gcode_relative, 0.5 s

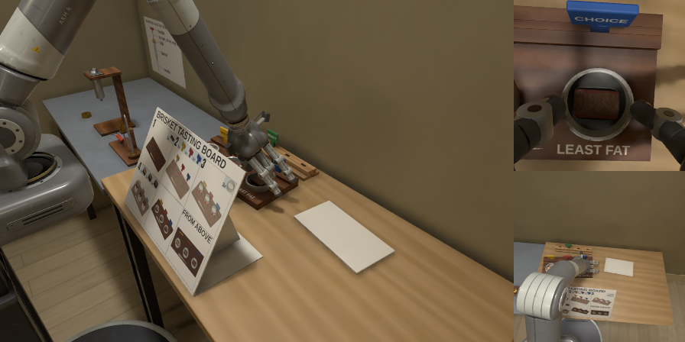R 605 -88 74, 32 -2 -95, 4 -100 3, 61, tips 0 -44 176, 30 110 168, 0 40 179, -30 110 168. Base. Camera 34 -770 651, 54 65 -54, 76 -65 -1

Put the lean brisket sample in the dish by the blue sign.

G91 G1 X0.5 Y0.4 Z3.1 A0.0 B0.0 C0.0 S63.2
M100 (index) 0.0 7.5 -5.8
M100 (ring) 0.0 6.9 -5.9
